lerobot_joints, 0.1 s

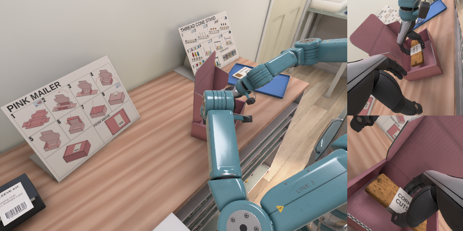R joints 74 13 -88 95 33 -77 73, 499 34 83, 0 0 -100, 97 25 0, 50, tips 15 14 124, 21 79 125, 4 79 125. L joints 40 55 -32 123 68 -73 1, 439 213 153, 0 0 -100, -68 73 0, 73, tips 15 -3 124, 21 -90 125, 4 -90 125. Torso joints 326. Base. Camera 157 703 698, 51 -56 -65, -74 -67 0
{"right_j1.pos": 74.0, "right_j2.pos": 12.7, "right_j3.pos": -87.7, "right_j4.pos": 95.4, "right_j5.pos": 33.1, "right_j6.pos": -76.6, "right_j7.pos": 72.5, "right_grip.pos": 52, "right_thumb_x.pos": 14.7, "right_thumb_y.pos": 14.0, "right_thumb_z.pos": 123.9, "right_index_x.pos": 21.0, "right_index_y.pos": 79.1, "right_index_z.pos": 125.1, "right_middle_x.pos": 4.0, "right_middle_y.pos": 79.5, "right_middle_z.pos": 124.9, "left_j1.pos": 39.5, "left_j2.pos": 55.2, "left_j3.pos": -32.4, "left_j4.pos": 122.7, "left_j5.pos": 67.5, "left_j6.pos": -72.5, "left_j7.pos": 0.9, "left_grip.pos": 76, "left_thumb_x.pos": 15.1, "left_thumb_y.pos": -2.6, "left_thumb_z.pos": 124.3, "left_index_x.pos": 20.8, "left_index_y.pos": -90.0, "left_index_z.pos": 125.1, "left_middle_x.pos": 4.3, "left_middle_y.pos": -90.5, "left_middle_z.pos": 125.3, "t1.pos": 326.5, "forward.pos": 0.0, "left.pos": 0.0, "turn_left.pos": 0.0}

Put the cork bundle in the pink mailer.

{"right_j1.pos": 70.6, "right_j2.pos": 12.0, "right_j3.pos": -90.4, "right_j4.pos": 90.9, "right_j5.pos": 29.1, "right_j6.pos": -71.3, "right_j7.pos": 73.4, "right_grip.pos": 37, "right_thumb_x.pos": 13.9, "right_thumb_y.pos": 27.0, "right_thumb_z.pos": 122.9, "right_index_x.pos": 20.4, "right_index_y.pos": 70.3, "right_index_z.pos": 124.1, "right_middle_x.pos": 4.2, "right_middle_y.pos": 74.0, "right_middle_z.pos": 123.9, "left_j1.pos": 39.3, "left_j2.pos": 55.2, "left_j3.pos": -32.4, "left_j4.pos": 122.6, "left_j5.pos": 67.5, "left_j6.pos": -72.3, "left_j7.pos": 0.8, "left_grip.pos": 75, "left_thumb_x.pos": 15.2, "left_thumb_y.pos": -2.6, "left_thumb_z.pos": 124.3, "left_index_x.pos": 20.7, "left_index_y.pos": -90.3, "left_index_z.pos": 125.1, "left_middle_x.pos": 4.3, "left_middle_y.pos": -90.9, "left_middle_z.pos": 125.3, "t1.pos": 327.5, "forward.pos": 0.0, "left.pos": 0.0, "turn_left.pos": 0.0}
